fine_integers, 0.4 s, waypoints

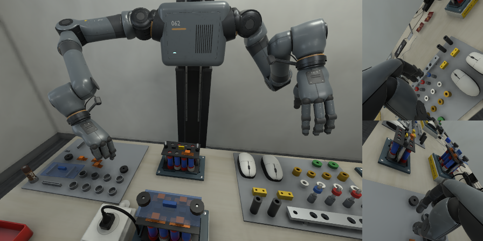R 506 -269 804, 0 0 -100, 52 86 0, 8, tips 17 29 124, 25 63 125, 6 44 75, -13 40 66. L 438 346 946, -13 26 -96, -98 11 16, 96, tips 17 13 122, 29 -106 123, 6 -107 125, -18 -107 121. Base. Camera 885 39 1190, -85 -10 -52, -11 99 -2
50632,-26858,80404,-8387,-30218,-36,794,1679,2895,12359,2494,6309,12537,560,4370,7470,-1311,4023,6622,43778,34601,94560,-20010,22736,4363,9600,1694,1267,12195,2906,-10601,12348,560,-10693,12459,-1799,-10701,12100,0,0,0

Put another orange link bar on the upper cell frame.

50823,-31795,79126,-8619,-30168,-67,830,1670,2909,12359,2503,6301,12538,560,4371,7482,-1331,4041,6587,43785,34597,94557,-20006,22730,4366,9600,1693,1267,12195,2906,-10601,12348,560,-10693,12458,-1799,-10701,12100,-1,0,3
